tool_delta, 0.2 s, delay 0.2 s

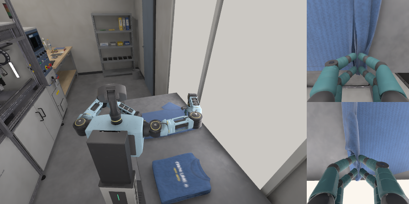R 336 849 1014, 0 100 -1, -27 1 96, 0, tips 18 -9 131, 19 7 131, -19 9 131, -19 -7 132. L -129 955 879, 0 100 -1, 26 -1 -96, 0, tips 18 7 132, 19 -10 131, -19 -8 131, -19 7 132. Base. Camera 1810, 0 56 83, 100 -1 0

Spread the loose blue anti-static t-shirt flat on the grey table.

R500492497499500500500t500529481i500461467m500459468r500540467 L500507498501500500499t500470480i500539470m500539469r500460467 B500500500
